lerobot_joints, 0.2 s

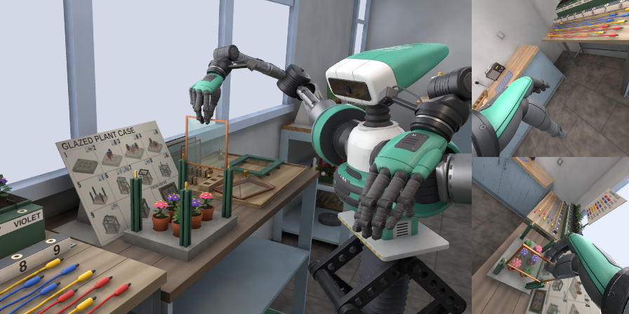R joints -16 119 50 102 133 -62 -19, 484 -207 320, 7 7 -100, 63 77 10, 0, tips 14 40 124, 23 53 125, 5 53 125, -10 43 56, -22 42 51. L joints 80 129 -37 123 104 -81 29, 299 484 302, 0 1 -100, -91 -42 0, 96, tips 15 12 123, 21 -106 124, 4 -106 125, -13 -107 122, -28 -104 102. Torso joints 220. Base. Camera 648 1028 550, -20 -94 -26, -98 19 5
{"right_j1.pos": -16.2, "right_j2.pos": 119.3, "right_j3.pos": 49.6, "right_j4.pos": 101.9, "right_j5.pos": 133.0, "right_j6.pos": -62.4, "right_j7.pos": -18.7, "right_grip.pos": 0, "right_thumb_x.pos": 13.7, "right_thumb_y.pos": 39.8, "right_thumb_z.pos": 123.9, "right_index_x.pos": 22.8, "right_index_y.pos": 53.0, "right_index_z.pos": 124.5, "right_middle_x.pos": 4.6, "right_middle_y.pos": 52.9, "right_middle_z.pos": 125.4, "right_ring_x.pos": -10.0, "right_ring_y.pos": 42.9, "right_ring_z.pos": 55.6, "right_little_x.pos": -21.8, "right_little_y.pos": 41.7, "right_little_z.pos": 51.2, "left_j1.pos": 79.9, "left_j2.pos": 128.8, "left_j3.pos": -37.5, "left_j4.pos": 122.7, "left_j5.pos": 103.8, "left_j6.pos": -80.7, "left_j7.pos": 28.5, "left_grip.pos": 100, "left_thumb_x.pos": 15.1, "left_thumb_y.pos": 12.0, "left_thumb_z.pos": 123.1, "left_index_x.pos": 21.1, "left_index_y.pos": -105.7, "left_index_z.pos": 124.2, "left_middle_x.pos": 4.0, "left_middle_y.pos": -106.2, "left_middle_z.pos": 125.3, "left_ring_x.pos": -12.5, "left_ring_y.pos": -106.9, "left_ring_z.pos": 121.5, "left_little_x.pos": -28.1, "left_little_y.pos": -104.4, "left_little_z.pos": 102.2, "t1.pos": 219.9, "forward.pos": 0.0, "left.pos": 0.0, "turn_left.pos": 0.0}

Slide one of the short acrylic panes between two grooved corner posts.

{"right_j1.pos": -16.9, "right_j2.pos": 117.2, "right_j3.pos": 47.7, "right_j4.pos": 105.6, "right_j5.pos": 130.3, "right_j6.pos": -59.6, "right_j7.pos": -18.3, "right_grip.pos": 0, "right_thumb_x.pos": 15.7, "right_thumb_y.pos": 60.7, "right_thumb_z.pos": 115.0, "right_index_x.pos": 20.8, "right_index_y.pos": 42.8, "right_index_z.pos": 119.9, "right_middle_x.pos": 5.3, "right_middle_y.pos": 42.4, "right_middle_z.pos": 120.3, "right_ring_x.pos": -10.1, "right_ring_y.pos": 43.1, "right_ring_z.pos": 55.2, "right_little_x.pos": -21.1, "right_little_y.pos": 40.8, "right_little_z.pos": 51.9, "left_j1.pos": 79.8, "left_j2.pos": 128.8, "left_j3.pos": -37.4, "left_j4.pos": 122.7, "left_j5.pos": 103.8, "left_j6.pos": -80.7, "left_j7.pos": 28.6, "left_grip.pos": 100, "left_thumb_x.pos": 15.1, "left_thumb_y.pos": 12.0, "left_thumb_z.pos": 123.1, "left_index_x.pos": 21.1, "left_index_y.pos": -105.7, "left_index_z.pos": 124.2, "left_middle_x.pos": 4.0, "left_middle_y.pos": -106.2, "left_middle_z.pos": 125.3, "left_ring_x.pos": -12.5, "left_ring_y.pos": -106.9, "left_ring_z.pos": 121.5, "left_little_x.pos": -28.1, "left_little_y.pos": -104.4, "left_little_z.pos": 102.2, "t1.pos": 219.9, "forward.pos": 0.0, "left.pos": 0.1, "turn_left.pos": 0.0}
